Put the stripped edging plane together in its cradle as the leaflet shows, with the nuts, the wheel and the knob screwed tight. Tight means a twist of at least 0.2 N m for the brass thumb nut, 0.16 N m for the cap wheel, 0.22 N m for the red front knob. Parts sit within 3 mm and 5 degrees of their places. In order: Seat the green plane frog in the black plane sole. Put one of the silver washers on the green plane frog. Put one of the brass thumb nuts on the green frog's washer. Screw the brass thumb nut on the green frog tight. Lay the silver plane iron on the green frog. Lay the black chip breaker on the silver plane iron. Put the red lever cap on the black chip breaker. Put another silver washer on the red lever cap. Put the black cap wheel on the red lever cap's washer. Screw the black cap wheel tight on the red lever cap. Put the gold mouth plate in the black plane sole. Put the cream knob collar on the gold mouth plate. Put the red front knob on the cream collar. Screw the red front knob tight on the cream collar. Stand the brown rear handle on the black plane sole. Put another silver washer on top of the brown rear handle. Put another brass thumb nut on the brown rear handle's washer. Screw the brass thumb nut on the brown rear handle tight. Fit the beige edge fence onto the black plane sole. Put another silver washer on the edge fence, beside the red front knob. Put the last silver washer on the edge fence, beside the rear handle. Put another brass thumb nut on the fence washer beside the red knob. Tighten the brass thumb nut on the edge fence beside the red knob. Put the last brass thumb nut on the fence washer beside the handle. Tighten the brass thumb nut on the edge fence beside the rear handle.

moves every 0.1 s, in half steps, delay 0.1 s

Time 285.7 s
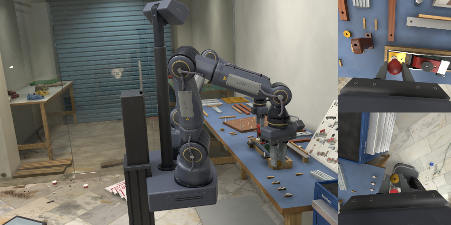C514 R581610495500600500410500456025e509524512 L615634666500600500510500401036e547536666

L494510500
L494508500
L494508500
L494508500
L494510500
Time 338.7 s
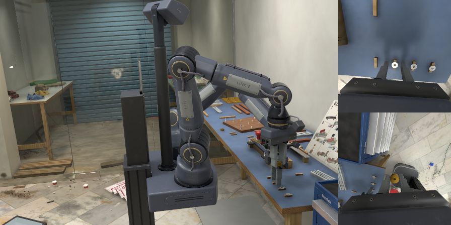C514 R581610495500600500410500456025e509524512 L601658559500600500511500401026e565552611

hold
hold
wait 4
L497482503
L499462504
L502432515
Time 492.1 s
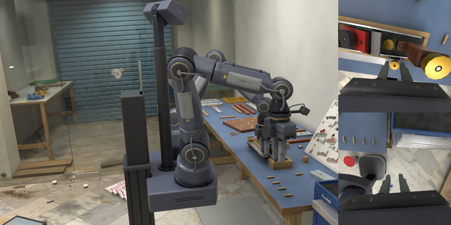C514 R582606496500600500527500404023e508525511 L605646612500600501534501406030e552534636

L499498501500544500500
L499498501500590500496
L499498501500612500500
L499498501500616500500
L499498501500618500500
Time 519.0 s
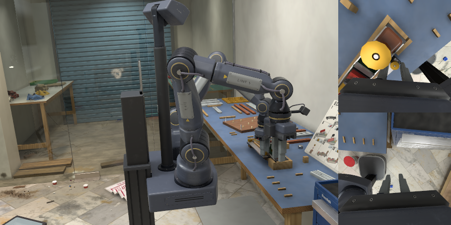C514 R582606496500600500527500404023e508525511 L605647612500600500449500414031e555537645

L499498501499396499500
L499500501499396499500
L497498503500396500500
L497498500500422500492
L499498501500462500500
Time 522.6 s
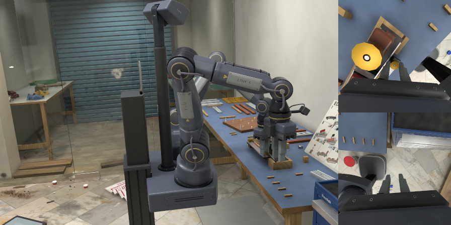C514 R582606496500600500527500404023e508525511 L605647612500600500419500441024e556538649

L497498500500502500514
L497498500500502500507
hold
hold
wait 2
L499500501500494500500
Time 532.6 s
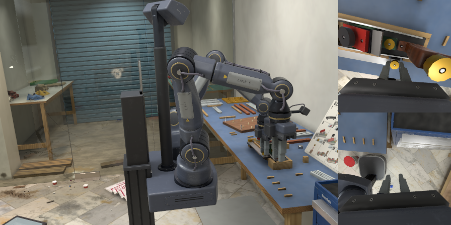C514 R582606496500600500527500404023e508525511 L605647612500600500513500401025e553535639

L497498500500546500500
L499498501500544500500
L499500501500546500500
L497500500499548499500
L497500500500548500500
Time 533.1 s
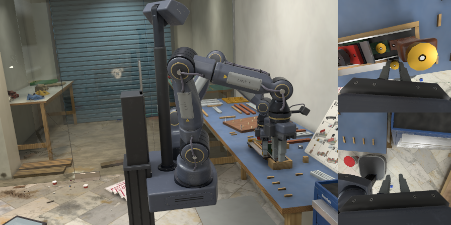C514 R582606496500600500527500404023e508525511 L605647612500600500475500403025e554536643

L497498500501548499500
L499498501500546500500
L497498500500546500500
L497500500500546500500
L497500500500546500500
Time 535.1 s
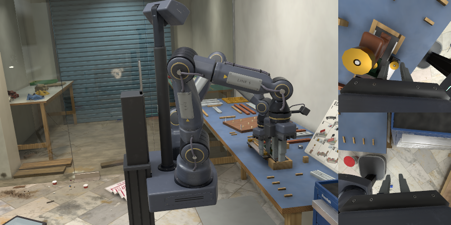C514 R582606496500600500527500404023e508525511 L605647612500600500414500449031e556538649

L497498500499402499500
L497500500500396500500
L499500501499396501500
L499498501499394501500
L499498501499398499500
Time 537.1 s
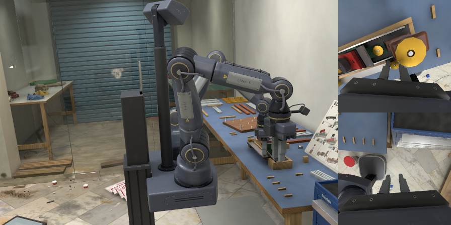C514 R582606496500600500527500404023e508525511 L605647612500600500459500409025e555536644

L497498500500546500500
L499500499500546500500
L499500499500544500500
L497500500500546500500
L497500500500544500492
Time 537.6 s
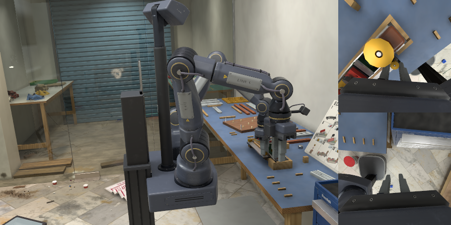C514 R582606496500600500527500404023e508525511 L605647612500600500426500433024e556538648

L497498500500544500500
L497498500500530500500
hold
hold
hold
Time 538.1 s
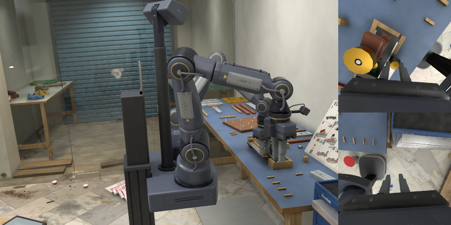C514 R582606496500600500527500404023e508525511 L605647612500600500412500452025e557538649

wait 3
L497498500500502500515
L497498500500502500506
hold
hold
L499500501500478500500
L499500501499440499500
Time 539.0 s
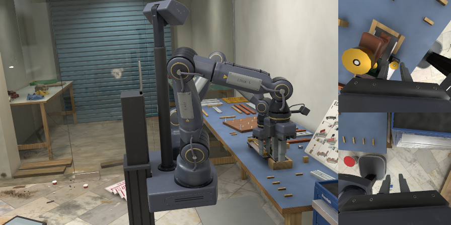C514 R582606496500600500527500404023e508525511 L605647612500600500417500444031e556538649

L499500501499410499500
L499498501499396501500
L499498501499396501500
L499498501500396500500
L497498500500396500500
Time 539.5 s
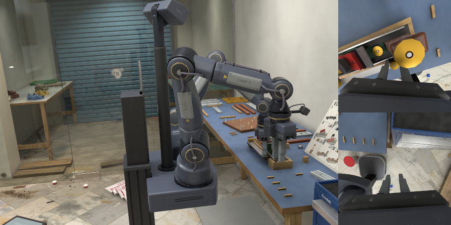C514 R582606496500600500527500404023e508525511 L605647612500600500484500401031e554536641

L497500500500398500500
L499500501499420499492
L499498501499460499500
L497498503500502500500
L497498503500528500500
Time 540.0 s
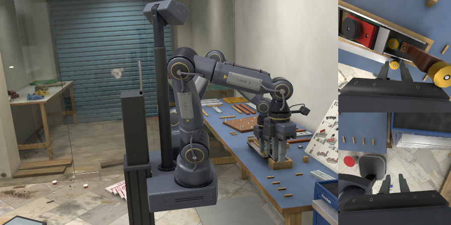C514 R582606496500600500527500404023e508525511 L605647612500600500535500406027e552534637

L499498501500542500492
L499498501500546500500
L499498501500546500492
L499500501500546500500
L499500501500546500500
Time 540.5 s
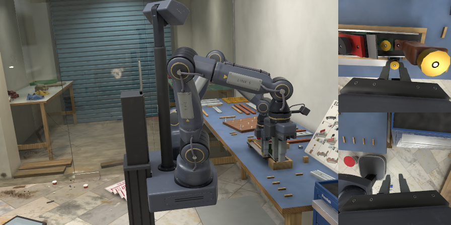C514 R582606496500600500527500404023e508525511 L605646612500600500493500400024e554535640

L497500500500544500500
L497500500501546499500
L499498501500492500500
hold
hold
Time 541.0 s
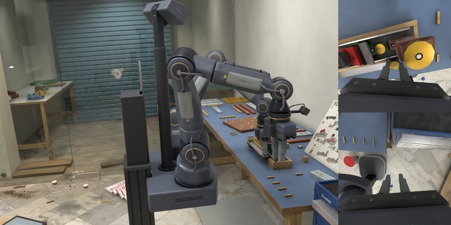C514 R582606496500600500527500404023e508525511 L605647612500600500485500401024e554536642

hold
hold
L497498500500540500500
L497498500501572499500
L499500501499562499500
L497500500499526499500
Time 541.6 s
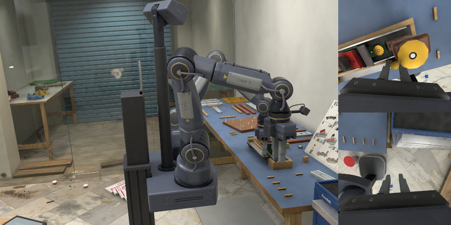C514 R582606496500600500527500404023e508525511 L605646612500600500454500411025e555536644

hold
hold
L496500502500500500515
L496500502500500500505
hold
hold
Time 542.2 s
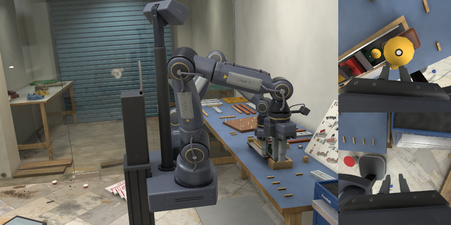C514 R582606496500600500527500404023e508525511 L605647612501600500452500412032e555536645

L499498501
hold
L499490501
L496476504
L487464523
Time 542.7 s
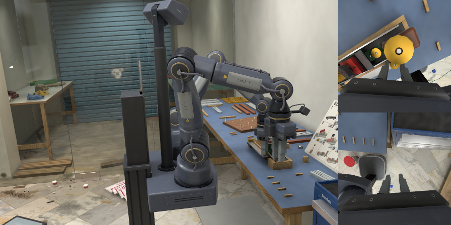C514 R582606496500600500527500404023e508525511 L605645612500600500452500412030e554536645

L470460551
L455458580501500501540
L443454599501500501540
L439450609500500500540
L435450614500500500540
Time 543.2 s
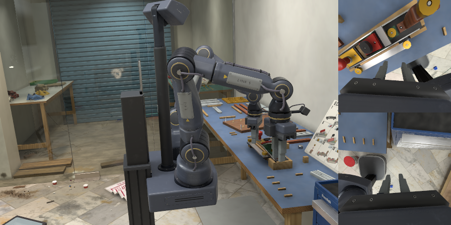C514 R582606496500600500527500404023e508525511 L592632635501600500452500412060e536528658

L438452611500500500537
L438450608501500501500
L436448612
L438450608
L438452611
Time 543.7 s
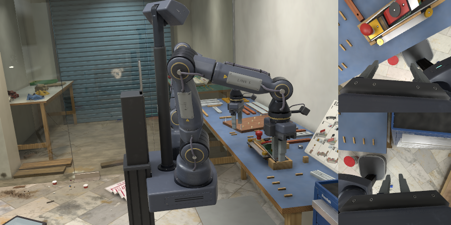C514 R582606497500600500527500404023e508525511 L577620663501600500452500412090e509525667

L439452609
L438450611
L440452605
L446456596
L456464579
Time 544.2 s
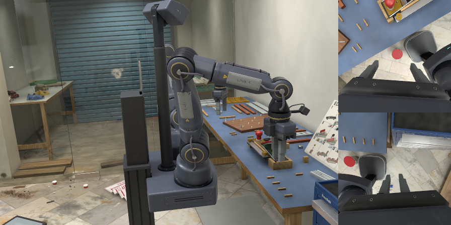C514 R582605497500600500527500404023e508525511 L562608689501600499452500412090e491525666

L468474557
L478482539
L488490522
L495496509
hold
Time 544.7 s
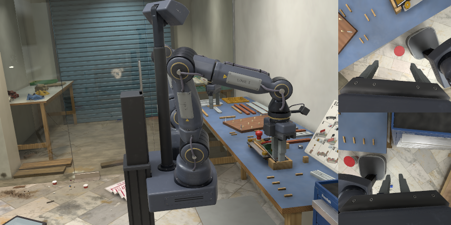C514 R582606497500600500527500404023e508525511 L558605696500600500452500412090e489526665

hold
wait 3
L501500499
hold
hold
hold
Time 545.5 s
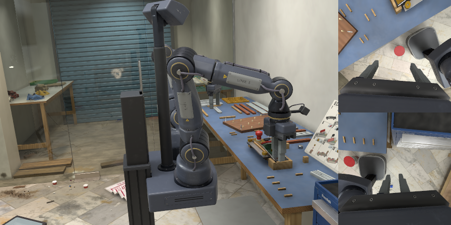C514 R582606497500600500527500404023e508525511 L558605696500600500452500412090e489525665

R499500499500500500540
R499500499500500500540
R500498500500500500540
R499498501500500500540
R499498501500500500540
R497500500500500500540
R499500499500500500528
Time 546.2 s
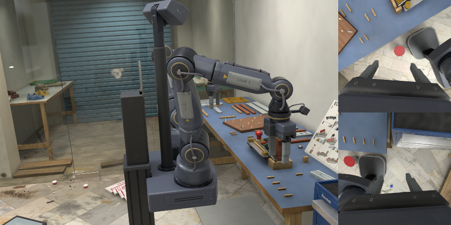C514 R582605497500600500527500404071e508525511 L558605696500600500452500412090e489525665

hold
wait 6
R499500501
hold
hold
hold
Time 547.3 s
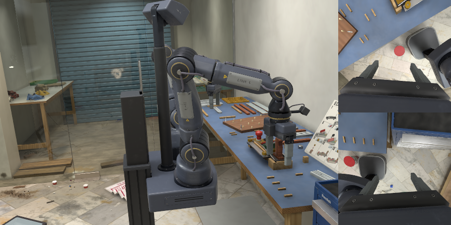C514 R582606497500600500527500404090e509525511 L558605696500600500452500412090e489525665

hold
hold
hold
hold
hold
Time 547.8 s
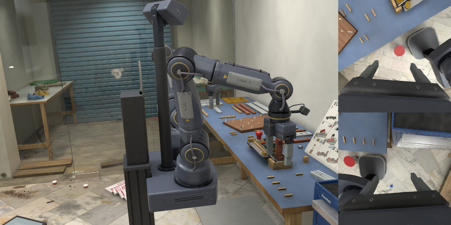C514 R582606497500600500527500404090e509525511 L558605696500600500452500412090e489525665

hold
hold
hold
hold
hold
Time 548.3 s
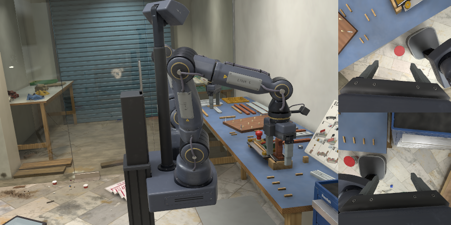C514 R582606497500600500527500404090e509525511 L558605696500600500452500412090e489525665

done
